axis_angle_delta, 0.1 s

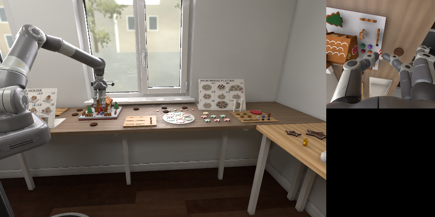R 603 297 157, 0 10 -99, -63 -77 -8, 7, tips 0 -16 176, 30 105 172, 0 15 177, -30 98 175. Base. Camera 15 -875 505, 70 64 -32, 67 -74 -1

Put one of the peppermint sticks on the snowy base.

position: -2.5 3.6 -2.3; rotation: 0.49 0.08 -0.87 4.1; gripper: 0.0; thumb: 0.0 0.8 -0.3; index: 0.0 0.4 -0.3; middle: 0.0 -1.1 -0.4; ring: 0.0 0.0 0.0
base: 0.0 0.0 0.0
